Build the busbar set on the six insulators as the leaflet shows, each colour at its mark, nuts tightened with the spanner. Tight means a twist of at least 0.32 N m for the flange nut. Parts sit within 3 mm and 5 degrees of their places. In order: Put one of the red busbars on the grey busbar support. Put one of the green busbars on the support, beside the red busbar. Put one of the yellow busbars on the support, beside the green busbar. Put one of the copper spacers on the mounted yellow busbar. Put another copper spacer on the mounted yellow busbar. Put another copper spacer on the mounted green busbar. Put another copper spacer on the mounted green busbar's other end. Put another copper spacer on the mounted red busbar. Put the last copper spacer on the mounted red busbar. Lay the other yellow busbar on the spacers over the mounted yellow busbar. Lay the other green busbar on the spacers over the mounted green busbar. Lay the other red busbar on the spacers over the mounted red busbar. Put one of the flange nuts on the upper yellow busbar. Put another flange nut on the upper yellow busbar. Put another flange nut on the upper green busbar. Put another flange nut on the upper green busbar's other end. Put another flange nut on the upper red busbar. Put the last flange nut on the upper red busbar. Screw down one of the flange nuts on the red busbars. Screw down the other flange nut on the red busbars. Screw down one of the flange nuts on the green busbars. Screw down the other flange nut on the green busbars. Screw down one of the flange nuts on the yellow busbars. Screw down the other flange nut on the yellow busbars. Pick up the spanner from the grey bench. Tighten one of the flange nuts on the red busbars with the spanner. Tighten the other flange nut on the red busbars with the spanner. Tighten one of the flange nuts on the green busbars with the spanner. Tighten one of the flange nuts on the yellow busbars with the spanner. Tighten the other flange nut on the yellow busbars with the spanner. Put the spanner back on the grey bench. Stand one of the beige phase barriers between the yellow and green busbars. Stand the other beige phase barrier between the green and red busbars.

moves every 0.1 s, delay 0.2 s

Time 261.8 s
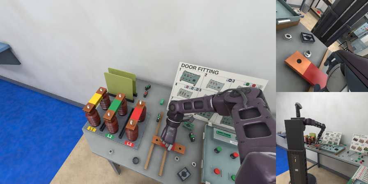C549 R538671313500600500464500407032t513509592i513570592m505537562r492533555l482533550e574578305 E491549

R499511499
hold
R499502500
hold
hold
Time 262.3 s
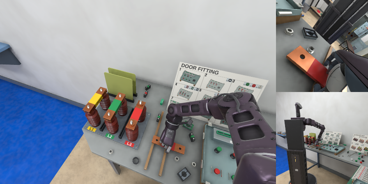C549 R538675313500600500464500407032t513509591i513570592m505537562r492533555l482533550e572581304 E491549

R500501499t500503500i501495500
Rt500504499
Ri500495500
R499500499t501506500i501495500
Ri501495500
Rt500501500i500499500
Rt500504499i501495498m500500499
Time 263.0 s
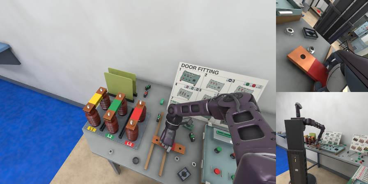C549 R538675313500600500464500407024t513514591i514564592m505537562r492533555l482533550e572581304 E491549

Rt500510498i501489496m500500497r500500498l500500498
Rt501515496i502485494l501500498
Rm500500497r500500497
Rt502516495i503484494m500500497l501501498
R499495499r500500498l500500498
R499491499m500500497r500500498l500500498
R499487499r500500498l500500498
R499485499e505488502
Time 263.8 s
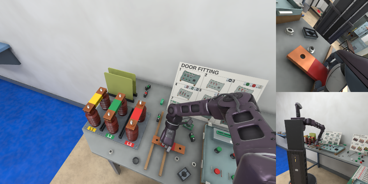C549 R538674313500600500464500407022t514515591i514563592m505537556r492533551l482533546e573580304 E491549

R499474499m500500498r500501498l500501498e510480502
R499464500e514475501
R497457501500503500500e517472499
R494457502500506500500e516473498
R488464505500512500500m500501499r499501499l500501499e511479499
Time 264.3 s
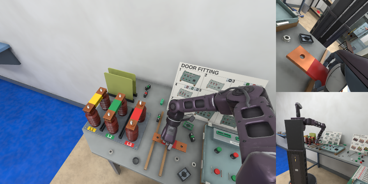C549 R538663313500600500464500407022t514515591i514563592m505537553r492534549l482534544e578571305 E491549

R483473509500517500500
R480481511500519500500
R480483512500520500500
R479483511500521500500r500501499
R480483511500521500500
